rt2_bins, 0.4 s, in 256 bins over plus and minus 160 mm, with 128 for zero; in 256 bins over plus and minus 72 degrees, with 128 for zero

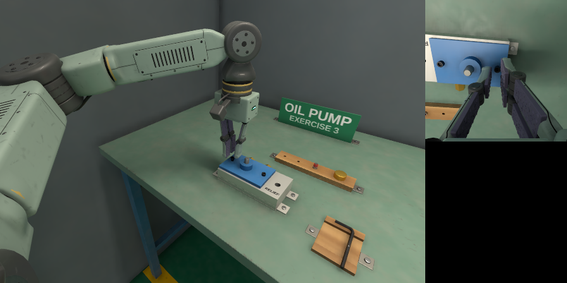R 663 -175 81, 0 0 -100, 47 88 0, 13. Camera 221 -183 373, 85 12 -52, 13 -99 -1

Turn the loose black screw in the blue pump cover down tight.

0 128 128 128 128 128 210 227
